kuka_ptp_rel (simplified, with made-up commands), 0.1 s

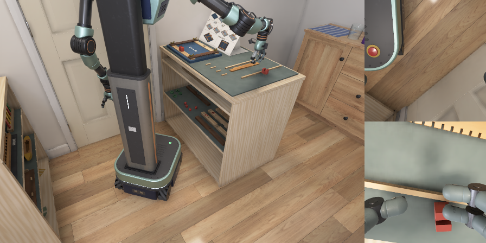R joints 1 59 68 61 -80 11, 386 -641 877, 0 0 -100, 86 -51 0, 34, tips 0 -26 129, 12 25 130, -12 25 130. L joints -32 4 66 0 -35 -89, 80 284 550, 0 6 -100, 3 100 6, 126, tips 0 75 145, 12 -74 147, -12 -74 147. Torso joints 797. Base. Camera -1055 -540 1480, 75 20 -62, 26 -96 0

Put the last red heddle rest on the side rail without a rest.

R: PTP_REL {A1 0.06, A2 -0.03, A3 -0.13, A4 0.00, A5 0.02, A6 -0.11}
R: GRIP(34.0)
L: PTP_REL {A1 -0.04, A2 -0.03, A3 0.07, A4 -0.08, A5 -0.01, A6 0.06}
SET_base({forward -3.4, left -21.2, turn_left 0.11})
